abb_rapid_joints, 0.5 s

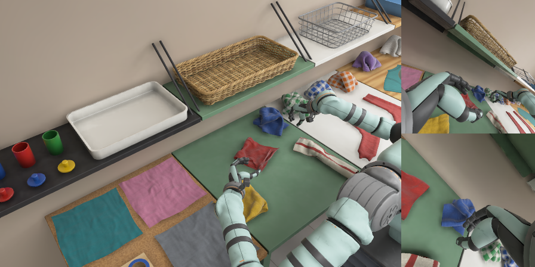R joints 36 24 -21 94 34 -85 58, 593 -180 90, 14 0 -99, 99 0 14, 23, tips 13 21 105, 18 57 105, 4 57 106. L joints 1 60 -10 114 142 -32 12, 426 223 208, 0 -99 -17, -100 1 0, 45, tips 13 -11 104, 18 -68 105, 3 -68 105. Torso joints 237. Base. Camera -146 796 1028, 64 -42 -65, -58 -81 -4
T_ROB_R: MoveAbsJ [35.8,24.1,-21.0,94.3,34.1,-84.5,57.7], vmax, fine, tool0;
T_ROB_R: g_MoveTo 22.7;
T_ROB_R: Set_thumb [12.9,21.5,104.8];
T_ROB_R: Set_index [17.7,56.6,105.3];
T_ROB_R: Set_middle [3.6,56.9,105.6];
T_ROB_L: MoveAbsJ [0.6,60.4,-9.7,114.0,142.2,-32.0,11.7], vmax, fine, tool0;
T_ROB_L: g_MoveTo 44.7;
T_ROB_L: Set_thumb [12.9,-10.8,104.2];
T_ROB_L: Set_index [17.8,-68.1,105.3];
T_ROB_L: Set_middle [3.2,-68.0,104.8];
Set_torso [237.0];
Set_base [0.0,0.0,0.0];

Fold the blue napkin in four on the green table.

T_ROB_R: MoveAbsJ [36.5,24.9,-20.6,91.8,35.4,-83.2,56.3], vmax, fine, tool0;
T_ROB_R: g_MoveTo 25.1;
T_ROB_R: Set_thumb [13.0,20.5,104.8];
T_ROB_R: Set_index [17.7,58.6,105.3];
T_ROB_R: Set_middle [3.6,57.9,105.6];
T_ROB_L: g_MoveTo 44.9;
T_ROB_L: Set_thumb [12.9,-10.7,104.2];
T_ROB_L: Set_index [17.7,-68.6,105.3];
T_ROB_L: Set_middle [3.3,-68.1,104.7];
Set_base [-0.1,0.0,0.0];
